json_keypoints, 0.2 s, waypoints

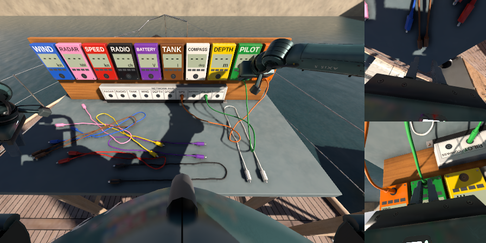R 646 -265 159, 71 -1 -70, 1 100 0, 13. L 345 527 77, -15 34 -93, -91 -42 0, 31. Base. Head 0 46. Camera 109 0 439, 70 0 -72, 0 -100 0
{"right": {"points": [560.5, -264.5, 243.2, 645.8, -281.8, 159.0, 646.0, -248.9, 158.9]}, "left": {"points": [362.7, 486.9, 188.1, 321.4, 516.7, 76.5, 367.6, 538.0, 76.7]}, "base": [0.0, 0.0, 0.000], "head": [0.000, 0.801]}

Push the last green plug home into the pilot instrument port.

{"right": {"points": [569.8, -263.6, 244.2, 655.3, -274.3, 160.0, 655.4, -254.3, 160.0]}, "left": {"points": [363.4, 486.9, 187.8, 322.1, 516.6, 76.2, 368.3, 537.9, 76.3]}, "base": [0.1, 0.0, 0.000]}
